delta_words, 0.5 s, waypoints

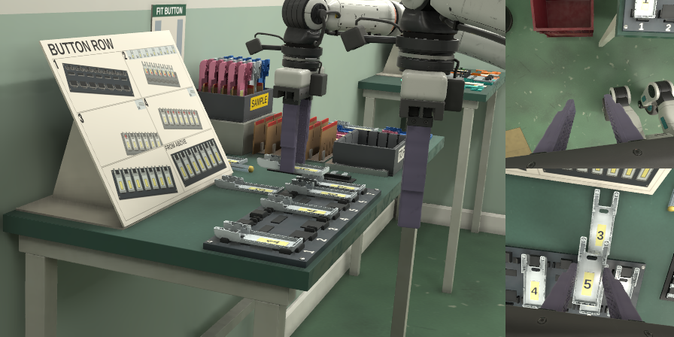R 90 313 1434, -1 100 1, 38 0 93, 44. L 201 257 953, 0 100 0, 18 0 98, 51. Base. Camera 379, 1 22 97, 100 -6 0

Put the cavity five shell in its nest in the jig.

R right 30 down 17 near 63 ccw 1 close 6 L right 0 tipaway 0 B500500500
